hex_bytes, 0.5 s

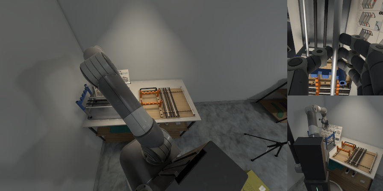R -314 599 635, 1 100 0, -11 0 99, 8, tips 0 -16 175, 30 15 178, 0 15 178, -30 15 178. Base. Head -35 50. Camera 919, 0 77 64, 100 0 0

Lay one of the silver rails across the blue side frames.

9E180A811808807893FFF800800800800800800800800800800800800800800800800800
